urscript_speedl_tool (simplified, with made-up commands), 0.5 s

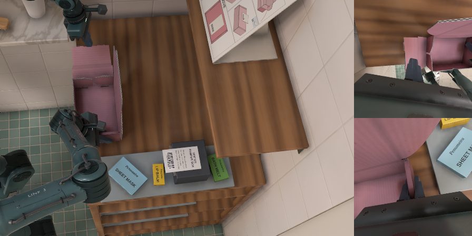R -79 1369 530, 60 79 9, 15 0 -99, 9. L -158 1250 822, 23 97 -11, -11 -9 -99, 0. Base. Camera 2156, 10 91 41, 99 -11 0

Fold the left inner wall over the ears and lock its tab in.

right: speedl(in_tool([0.000, 0.000, 0.000, 0.00, 0.00, 0.00]), a=5)
right: rq_move(241)
left: speedl(in_tool([-0.036, -0.083, 0.092, -0.36, -0.24, -0.48]), a=5)
left: rq_move(254)
set_base([0.000, 0.000, 0.000])
